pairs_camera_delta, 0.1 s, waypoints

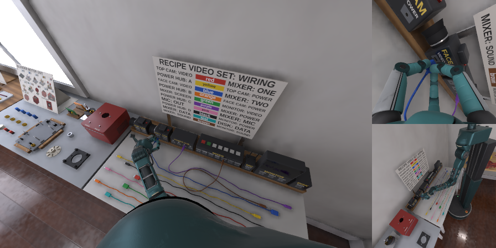R -188 96 854, 33 -28 90, 90 -20 -39, 8, tips 0 -17 152, -1 -1 145, -16 9 152. Base. Head -18 50. Camera 794, 0 -65 -76

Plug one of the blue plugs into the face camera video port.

position x=+4 y=-7 z=+5 rotation rx=-0.5 ry=-0.9 rz=-0.3 grip=-8 thumb thumb_x=-1 thumb_y=+17 thumb_z=-9 index index_x=-2 index_y=-1 index_z=-1 middle middle_x=+18 middle_y=-17 middle_z=-13 | base forward=+0 left=+0 turn_left=+0.0 | head pan=+0.2 tilt=+0.0
